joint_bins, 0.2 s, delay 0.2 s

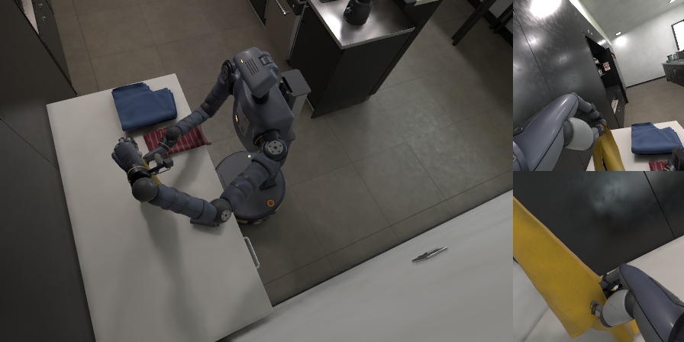R joints 19 11 -32 109 21 -35 77, 566 54 962, 25 94 -24, 97 -23 11, 7, tips 16 39 122, 21 58 124, 4 62 124, -12 59 122, -27 61 109. L joints 85 29 -34 70 116 -79 -18, 575 86 1288, -10 -65 -75, -35 73 -59, 0, tips 14 -50 120, 22 -58 125, 5 -58 125, -13 -52 122, -28 -53 109. Torso joints 659. Base. Camera 482 687 2252, -26 -34 -90, -91 39 11

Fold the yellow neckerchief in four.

128 129 128 128 129 128 128 7 128 130 129 128 127 129 128 125 128 128 124 128 128 124 128 128 128 128 128 128 128 128 1 128 128 128 128 128 128 128 128 128 128 128 128 128 128 128 128 128 128 128
